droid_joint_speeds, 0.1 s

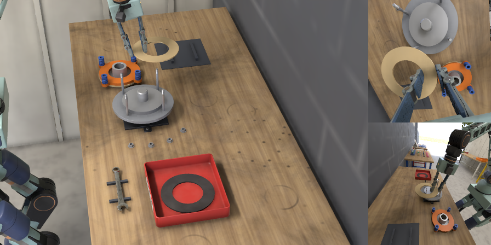R joints 24 22 49 99 -24 58 122, 530 116 183, 18 0 -98, -98 0 -18, 32. Torso joints 329. Base. Camera 363 -1563 1231, 14 76 -63, 98 -19 -1

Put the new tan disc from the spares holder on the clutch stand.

[1.00, -0.46, 0.36, 0.56, 0.44, -0.25, -0.71, 0.85, -0.002, 0.000, 0.000, 0.00]
